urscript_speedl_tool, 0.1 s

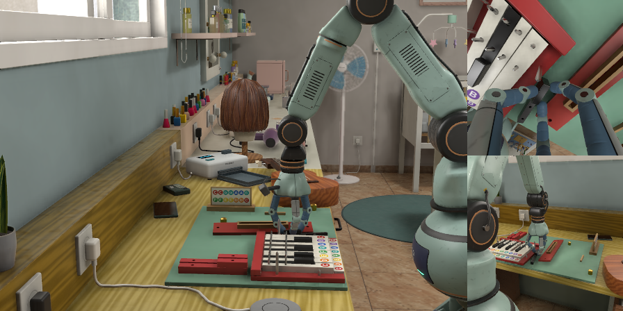R 142 486 1488, 0 100 0, -11 0 99, 27, tips 0 -21 142, 20 5 147, -21 6 146. Base. Camera 521, 0 20 98, 100 1 0

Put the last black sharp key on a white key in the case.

speedl(in_tool([0.000, 0.000, 0.000, 0.00, 0.00, 0.00]), a=5)
rq_move(211)
set_thumb([0.000, 0.032, 0.023])
set_index([0.004, 0.048, -0.001])
set_middle([0.004, 0.046, 0.003])
set_base([0.000, 0.000, 0.00])
